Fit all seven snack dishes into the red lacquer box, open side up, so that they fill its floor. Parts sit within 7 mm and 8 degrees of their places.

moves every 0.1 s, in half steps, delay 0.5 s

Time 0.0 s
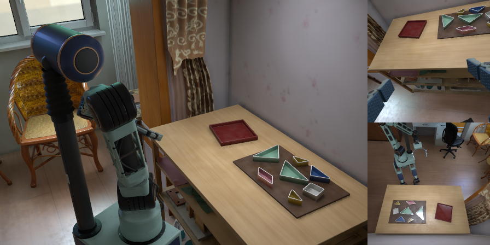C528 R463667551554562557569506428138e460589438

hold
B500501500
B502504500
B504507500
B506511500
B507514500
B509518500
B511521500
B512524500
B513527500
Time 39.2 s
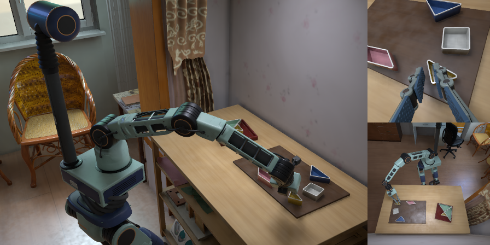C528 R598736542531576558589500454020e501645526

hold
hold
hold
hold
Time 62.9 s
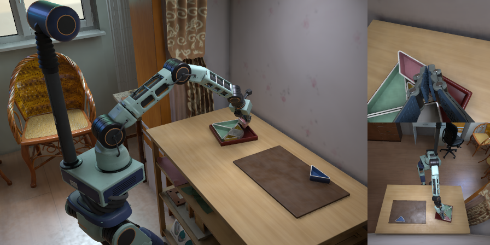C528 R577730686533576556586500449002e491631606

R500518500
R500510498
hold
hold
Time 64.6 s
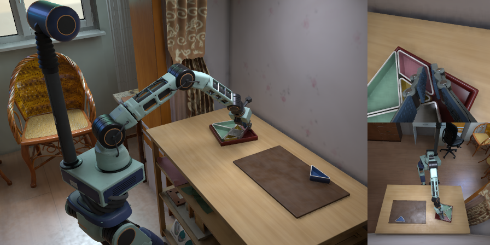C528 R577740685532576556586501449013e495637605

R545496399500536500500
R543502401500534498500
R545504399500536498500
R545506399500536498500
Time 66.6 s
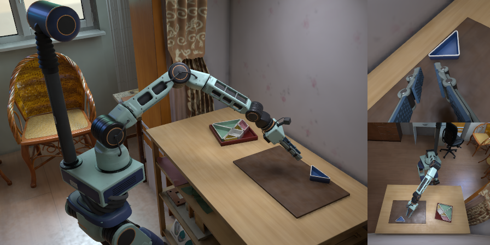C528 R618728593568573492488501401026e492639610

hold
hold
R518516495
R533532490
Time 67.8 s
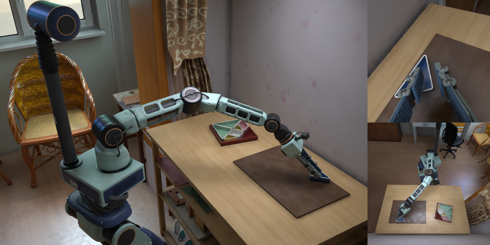C528 R632737573565572476466499406026e503664604

hold
R500500500500500500500
R500500500
hold
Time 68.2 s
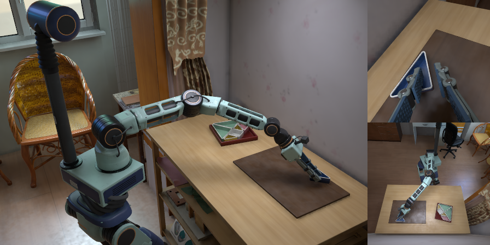C528 R633740573565572476466500406026e503667604

hold
hold
hold
R500470500
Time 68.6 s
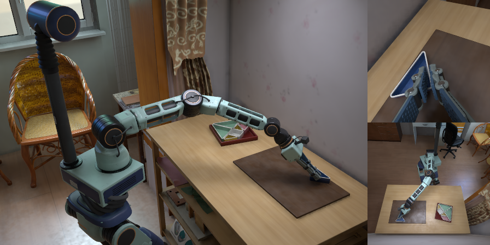C528 R633740573565572476466500406003e504666604

R498440502500498500500e492452501
R483428515500488502500
R464442526502478504500
R456464535502470506500
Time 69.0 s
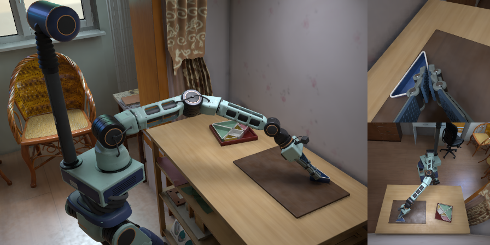C528 R633740573565572476466500406002e504666604

R453480537502466506500
R454492535500462506500
R454496535500462506500
R455498537502462506500
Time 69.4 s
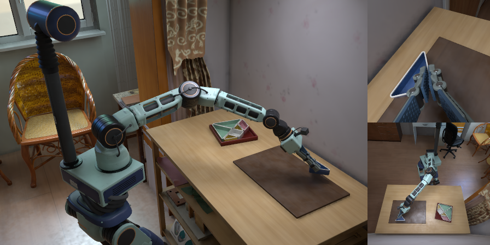C528 R630729575566572481472500404002e502657604

R455500539502462506500
R453500537500460504500
R453500537500460504500
R456500535502462502500
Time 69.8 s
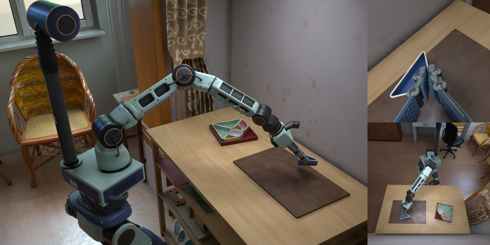C528 R620725582567574498497499400002e497635599

R457502537502462502500
R457502537500462500500
R455502537500460500500
R456502535502462498500
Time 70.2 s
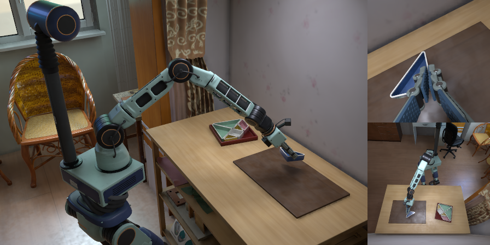C528 R610725591563576516526499403002e494623586

R456504535504462498500e501496460
R457506537504462498500e504502464
R458508535504462498500
R458516535504462498500
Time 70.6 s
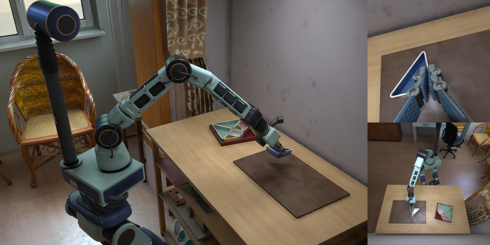C528 R601725599556576533551499414002e493617575

R462526531504464498500
R472542526504468498500
R485548515504474498500
R491534507504484500500
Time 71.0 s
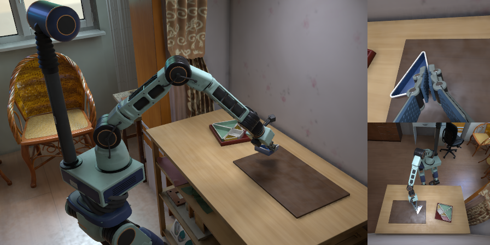C528 R592726607545575549573499432002e493616568

hold
hold
hold
R502512500
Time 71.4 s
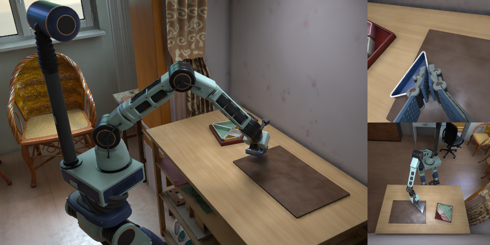C528 R584733613533573561588500453002e497621564

R500524500
R500528500
R498522500
R500510500
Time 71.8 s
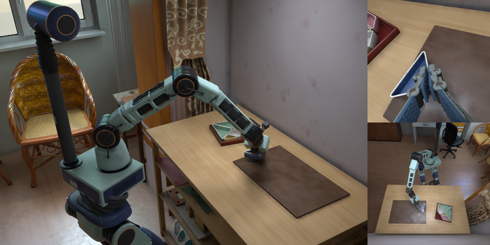C528 R584735614530572563590500457002e499625563

hold
hold
R498508500500500500510
R498508500500500500507
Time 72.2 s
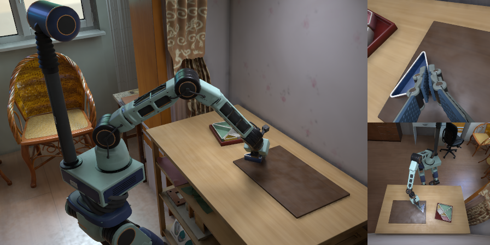C528 R584740614530572563590500457002e501627562

hold
hold
hold
hold
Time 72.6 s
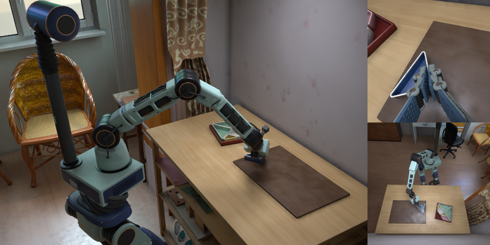C528 R584740614530571563590500457002e501628562

R500476500
R498454500498504502500
R494452502496516502500
R492470503496528502513
R490482501496536504500
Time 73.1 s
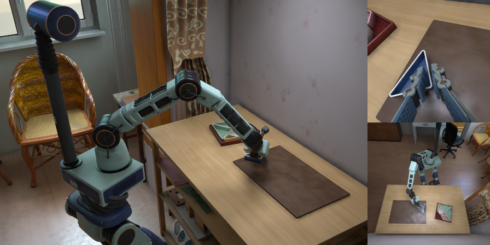C528 R584741614530571563590500457013e501628562

R488484501494538504500
R488486503494538504500
R488490501496538504500
R488492501496538504500
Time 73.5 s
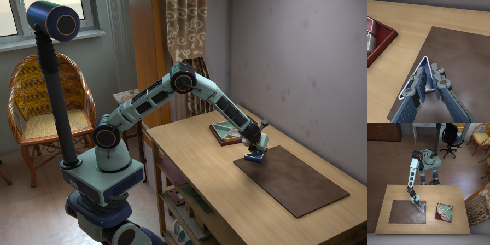C528 R583733614535573559586500450013e497622564

R486492501496538506500
R484494503498538506500
R484496501498538504500e462482590
R484496503498538502500e457488605
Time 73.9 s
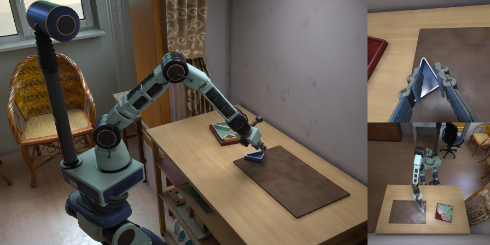C528 R581730614548576545569500427026e490613567

R486496501498538500500e455496601
R488496501498538500500e456504593
R488496501498540500500
R490496501498540500500
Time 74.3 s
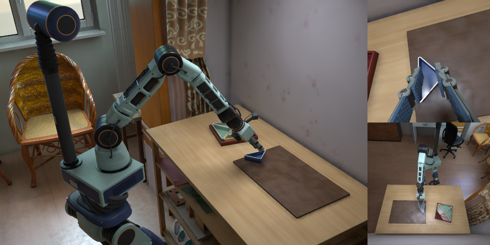C528 R578728614555578529545501411026e485608573

R488496501498540498500
R488498501498538498500
R488500503498538496500
R490500501498538496500
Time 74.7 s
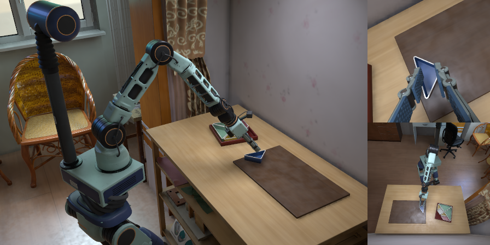C528 R574728615560579512519501402026e476607594

R488502503498538496500
R488502501498538498500
R488502501498536498500
R494500502498524498500
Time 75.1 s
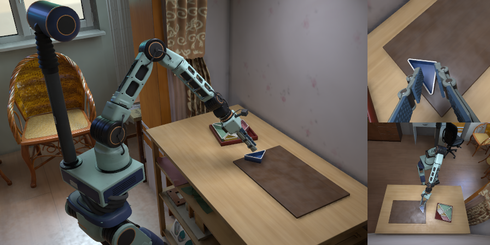C528 R572727615562579494490500401026e468610609

R498500502
hold
hold
R519516491
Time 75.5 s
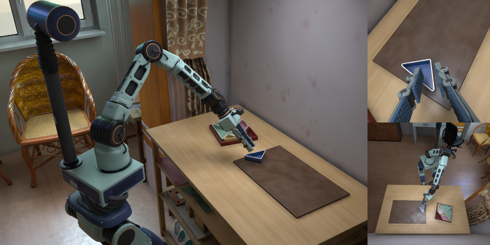C528 R569727616559577476463500407026e463615619

R533532484
R531544486
R518542493
R506534498
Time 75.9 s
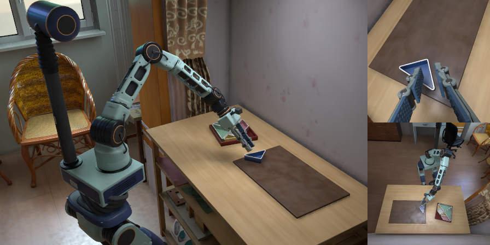C528 R568727616558577472456500410026e462617622

R502524498
R500512500
hold
hold
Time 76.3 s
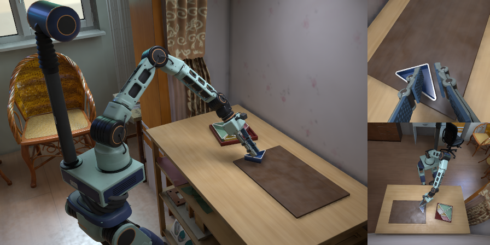C528 R574734613557577472456500410026e468622622

R500500500500498500474
hold
hold
hold
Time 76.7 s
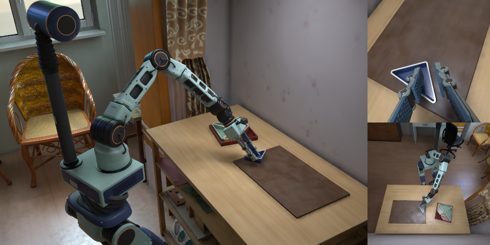C528 R574739613558577472456500410026e470626624

hold
hold
hold
hold
R500470500
